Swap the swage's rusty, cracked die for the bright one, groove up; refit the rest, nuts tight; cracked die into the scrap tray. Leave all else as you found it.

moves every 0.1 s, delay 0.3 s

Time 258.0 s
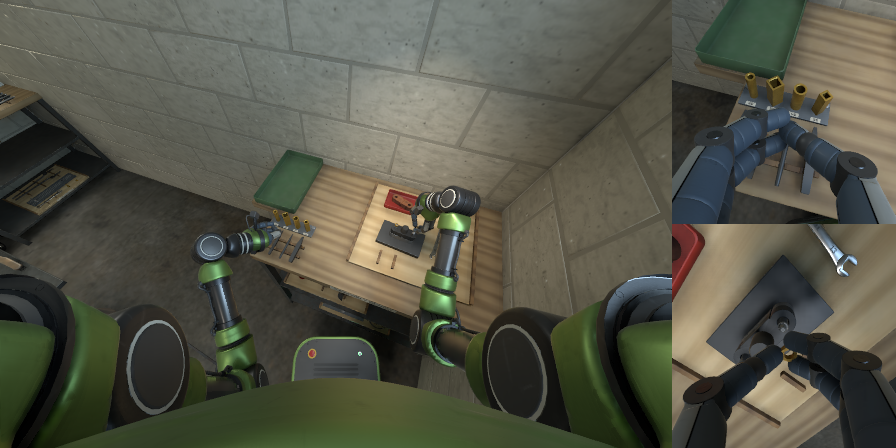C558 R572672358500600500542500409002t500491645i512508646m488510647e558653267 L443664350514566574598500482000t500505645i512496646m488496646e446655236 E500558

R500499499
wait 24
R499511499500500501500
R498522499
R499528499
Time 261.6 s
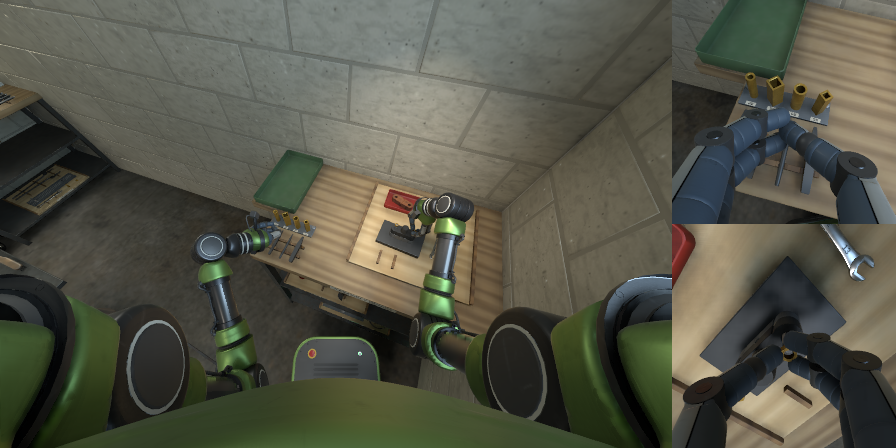C558 R572682359500600500541500409002t500491645i512508646m488510647e558654264 L443664350514566574598500482000t500505645i512496646m488496646e446655236 E500558

hold
hold
hold
Rt500506498m500494498
R499500499t500507497i500495498
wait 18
Rt500504499i500497499m500496499 L508502499501501500500
Rt500501500i500499500m500499500 L518504499501502499500
Rt500499500i500501500m500501500 L534508500502504499500
R499499499t500497500i500502500m500503500 L547511500502506499500
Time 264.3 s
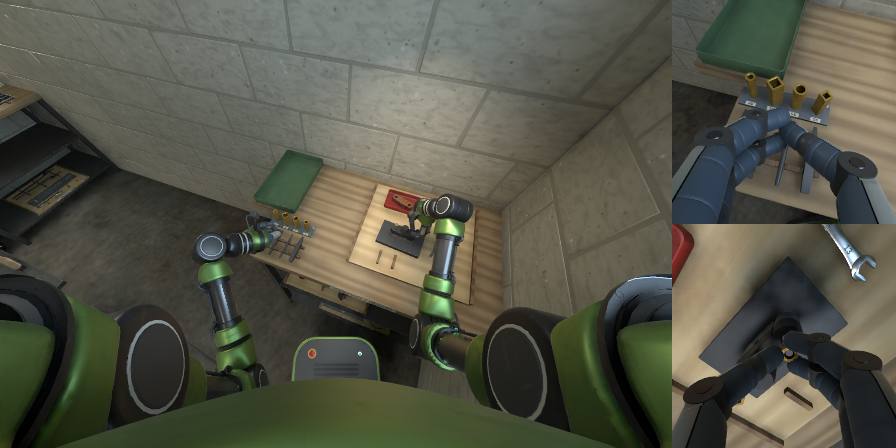C558 R572682359500600500541500409001t500491645i512509646m488509647e558654264 L443664351514566574598500482000t500505645i512496646m488496646e446655236 E500558

R499494499t500496500i500504500m500504500 L558513500503508499500
R499488499t500493500i500507500m500506500 L565515500504509498500
R499479500500497500500t500486500i500516500m500514500 L568515499504509498500
R498474502500494500500t500479500i500525499m500520500 L569516499504509497500
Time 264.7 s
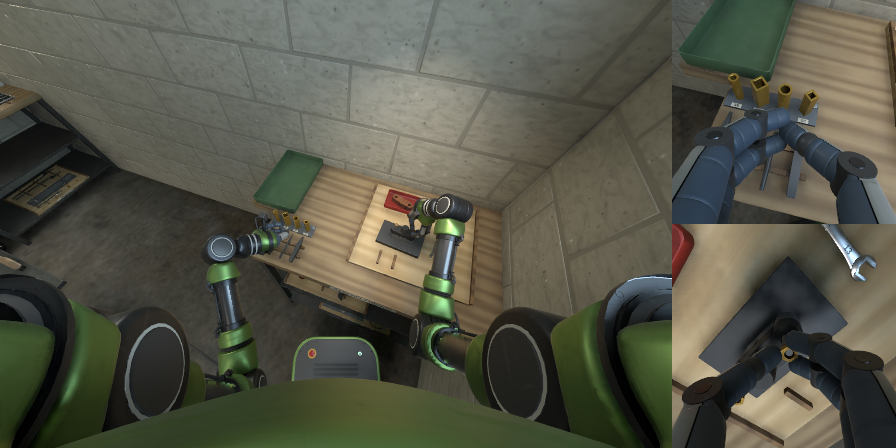C558 R572682359500600500541500409004t500489645i512510647m488511647e558654264 L451666351517565574598500479000t500504645i512496646m488496646e446655233 E500558

R497478504500488500500t500475500i500526500m500525500 L570516499504510498500
R496486506500483500500t500473500i500526500m500527500 L570516499504510498500
R495493507500479500500t500480500i500518500m500521499 L570516500504510498500
R495496508500478500500 L570516500504509497500
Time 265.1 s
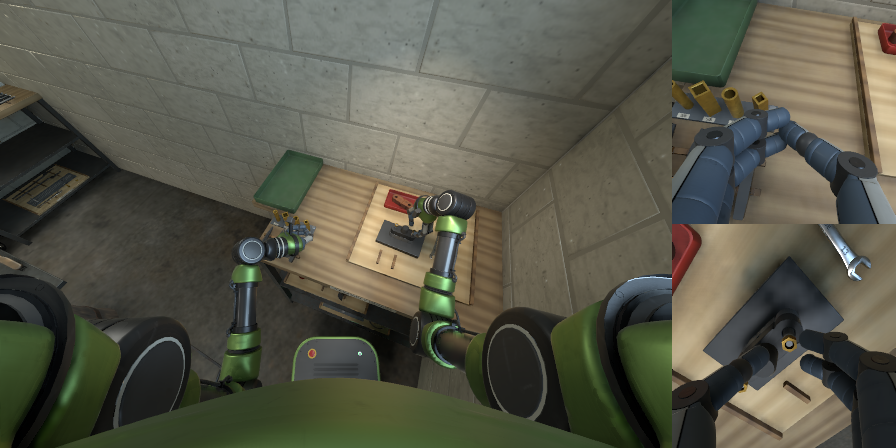C558 R572678359500600500543500410032t500475646i512525647m488524647e558653266 L472671351524562575595499470000t500504645i512496646m488496646e442654230 E500558

R495497508500477500500 L570516500504509497500
R494497508500477500500 L570516500504510497500
R494498508500477501500 L570515500504510498500
R494498508500477501500 L571515500504510498500
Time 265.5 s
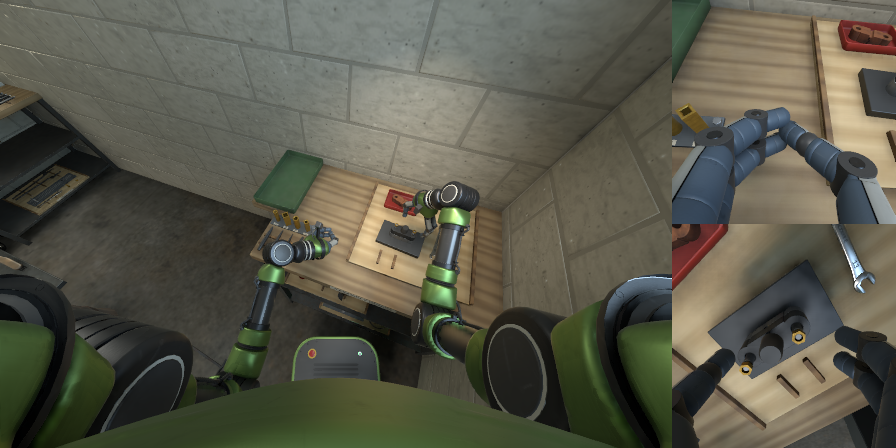C558 R570674362500600500560500420084t500449646i512550647m488550647e560652271 L494676351533559574592499460000t500504645i512496646m488496646e439655234 E500558

R495498507500478500500 L571516500504509498500
R495497507500480500500 L571516500504510498500
R495498505500484500500 L570516500504510497500
R496497504500488500500 L570515500504510497500
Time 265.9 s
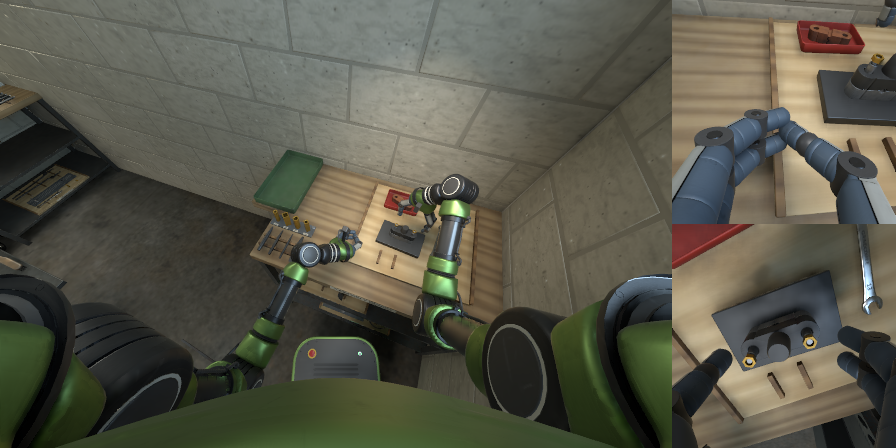C558 R569674364500600500578500438087t500448646i512551647m488552646e561650276 L516681352541555573587499451000t500504645i512496646m488496646e440655242 E500558

L569515500504509498500
R499498500500496500500 L567516500503509498500
R499499499 L553521500503507499500
L537526500502505499500
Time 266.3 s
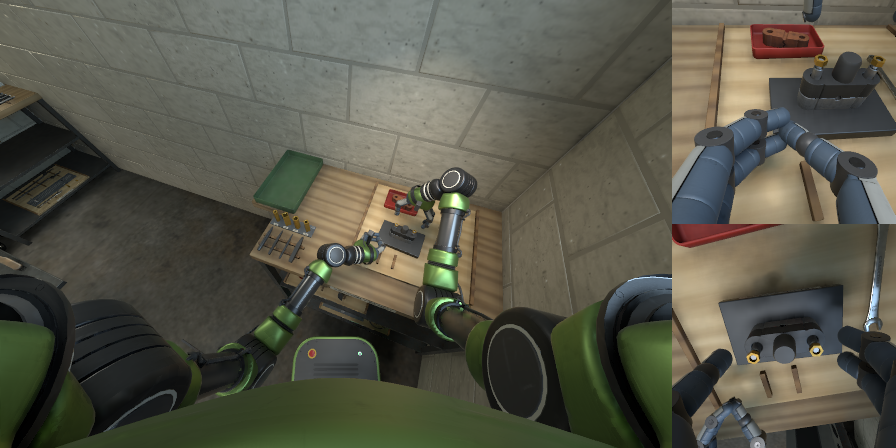C558 R567673366500600500589500454087t500448646i512551647m488552646e562648280 L539687352550550570582499443000t500504645i512496646m488496646e446655252 E500558

L519526499501503499500
L508522499
L501518499
L499515499
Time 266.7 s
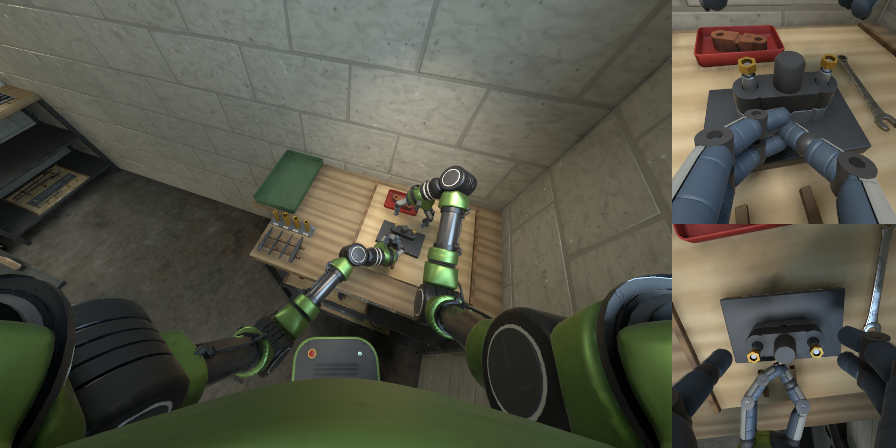C558 R567673367500600500590500457087t500448646i512551647m488552646e562648281 L557693352556547568577500436000t500504645i512496646m488496646e456653261 E500558

L498515498t500497499
hold
hold
hold
